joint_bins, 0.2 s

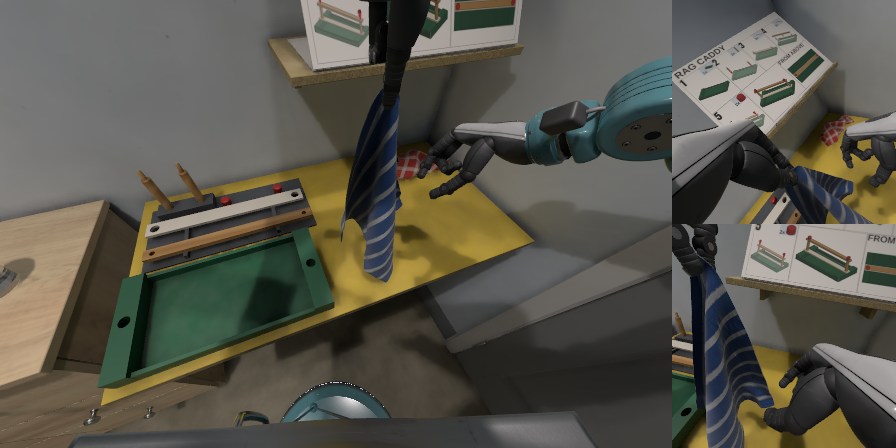R joints 89 71 -63 130 82 -58 64, 469 -173 224, -8 53 -85, 99 14 0, 20, tips 15 22 124, 16 72 125, 6 43 74. L joints 132 6 -75 99 78 -98 94, 455 -72 373, 10 -14 -98, -99 3 -11, 0, tips 15 -40 125, 17 -51 126, 6 -45 63. Torso joints 213. Base. Head -2 52. Camera 184 -3 479, 62 -2 -79, -4 -100 0

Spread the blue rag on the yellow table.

130 131 131 125 136 127 121 53 128 128 128 128 128 128 128 128 128 128 128 128 128 128 128 128 0 128 128 128 128 128 128 128 128 128 128 128 128 128 128 128
